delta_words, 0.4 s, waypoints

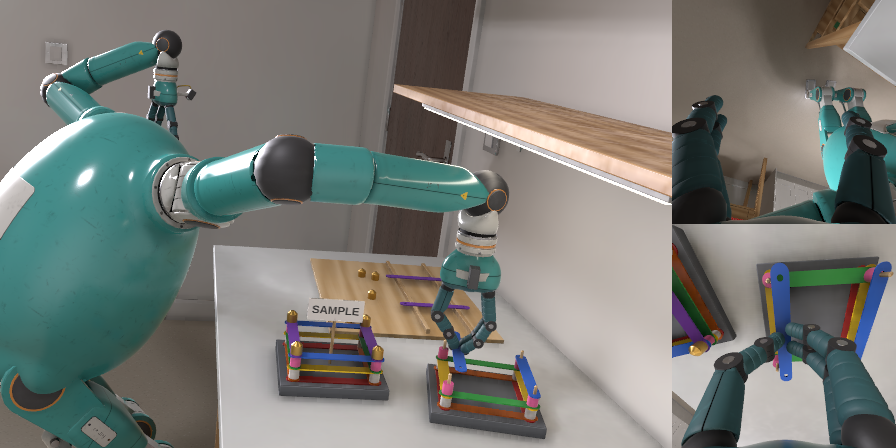R 241 436 1048, 0 100 1, 100 0 -9, 1, tips 0 -8 145, 12 10 147, -12 10 146. L -410 301 1837, 0 100 -1, 57 -1 -82, 126, tips 0 75 145, 12 -74 147, -12 -74 147. Base. Camera 537, 3 25 97, 99 -11 0

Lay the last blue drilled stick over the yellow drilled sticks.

R left 14 down 6 near 1 close 1t500513493i500488495m500490496 L right 0 B500500500
